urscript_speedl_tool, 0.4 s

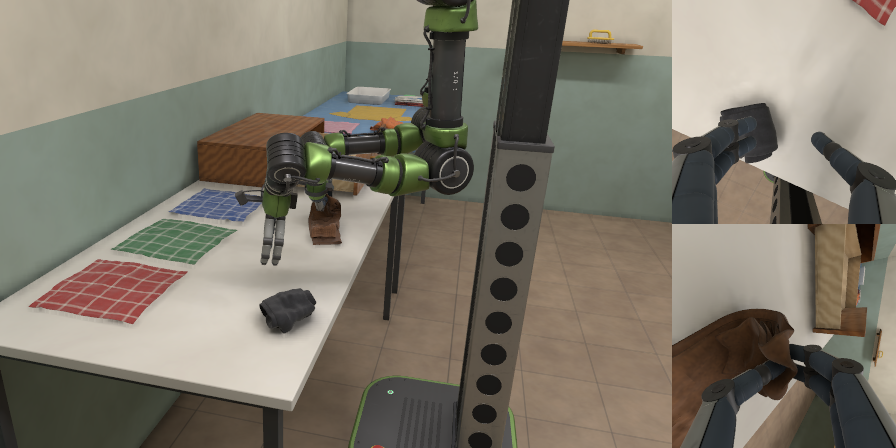R -16 563 1631, 19 58 79, 14 -82 56, 0, tips 0 -6 140, 12 10 144, -12 9 144. L -128 505 1108, -14 99 -2, -15 0 99, 59, tips 0 39 146, 12 -38 147, -12 -38 146. Base. Camera 642, 1 37 93, 100 -3 0

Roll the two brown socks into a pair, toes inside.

speedl(in_tool([0.002, -0.019, -0.026, -0.36, 0.17, -0.10]), a=5) # right
rq_move(255) # right
set_thumb([0.000, 0.000, 0.000]) # right
set_index([0.000, 0.000, 0.000]) # right
set_middle([0.000, 0.000, 0.000]) # right
speedl(in_tool([0.000, 0.000, 0.000, 0.00, 0.00, 0.00]), a=5) # left
rq_move(135) # left
set_thumb([0.000, 0.000, 0.000]) # left
set_index([0.000, 0.000, 0.000]) # left
set_middle([0.000, 0.000, 0.000]) # left
set_base([0.000, 0.000, 0.000])
